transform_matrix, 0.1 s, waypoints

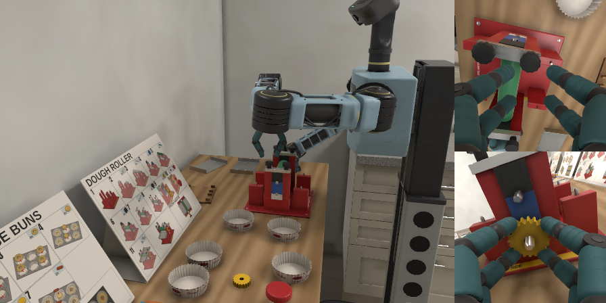R 341 -131 71, -2 100 0, 96 2 -28, 22, tips 19 -20 131, 19 18 131, -19 16 131, -19 -18 131. L 369 73 209, 0 0 -100, 98 21 0, 31, tips 19 24 131, 19 -23 131, -19 -23 131, -19 24 131. Base. Camera 159 1257 612, 27 -91 -32, -96 -28 -2
right matrix: 0.280 0.960 -0.019 0.341 0.002 0.019 1.000 -0.131 0.960 -0.280 0.003 0.071; gripper: 0.022; thumb: 0.019 -0.020 0.131; index: 0.019 0.018 0.131; middle: -0.019 0.016 0.131; ring: -0.019 -0.018 0.131
left matrix: -0.206 0.979 -0.005 0.369 0.979 0.206 -0.001 0.073 0.000 -0.005 -1.000 0.209; gripper: 0.031; thumb: 0.019 0.024 0.131; index: 0.019 -0.023 0.131; middle: -0.019 -0.023 0.131; ring: -0.019 0.024 0.131
base: 0.000 0.000 0.000

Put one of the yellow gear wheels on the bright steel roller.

right matrix: 0.282 0.959 -0.016 0.341 0.002 0.017 1.000 -0.110 0.959 -0.282 0.003 0.071; gripper: 0.007; thumb: 0.018 -0.018 0.129; index: 0.019 0.012 0.129; middle: -0.019 0.011 0.128; ring: -0.019 -0.012 0.129
left matrix: -0.214 0.977 -0.003 0.369 0.977 0.214 0.004 0.074 0.005 -0.002 -1.000 0.209; gripper: 0.032; index: 0.019 -0.024 0.131; ring: -0.019 0.024 0.132
